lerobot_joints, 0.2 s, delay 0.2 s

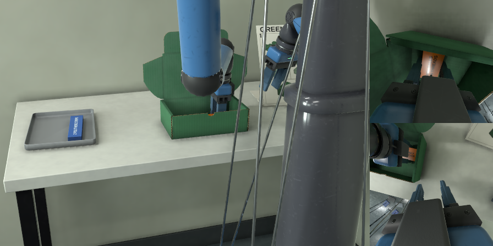R joints -15 -16 133 7 -98 -5, 370 -112 141, 28 19 -94, 39 -92 -8, 45. L joints -28 8 88 -2 -92 -63, 455 25 20, 8 0 -100, -100 1 -8, 46. Torso joints 738. Base. Camera -843 494 537, 90 -25 -36, -27 -96 0
{"right_j1.pos": -14.9, "right_j2.pos": -16.2, "right_j3.pos": 132.6, "right_j4.pos": 6.7, "right_j5.pos": -97.6, "right_j6.pos": -5.1, "right_grip.pos": 47, "left_j1.pos": -28.2, "left_j2.pos": 7.9, "left_j3.pos": 88.0, "left_j4.pos": -2.3, "left_j5.pos": -92.0, "left_j6.pos": -62.7, "left_grip.pos": 49, "t1.pos": 737.6, "forward.pos": 0.0, "left.pos": 0.0, "turn_left.pos": 0.0}

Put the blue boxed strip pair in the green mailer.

{"right_j1.pos": -14.9, "right_j2.pos": -16.2, "right_j3.pos": 132.6, "right_j4.pos": 6.7, "right_j5.pos": -97.6, "right_j6.pos": -5.1, "right_grip.pos": 47, "left_j1.pos": -28.2, "left_j2.pos": 7.9, "left_j3.pos": 88.4, "left_j4.pos": -2.3, "left_j5.pos": -92.5, "left_j6.pos": -62.7, "left_grip.pos": 62, "t1.pos": 737.6, "forward.pos": 0.0, "left.pos": 0.0, "turn_left.pos": 0.0}
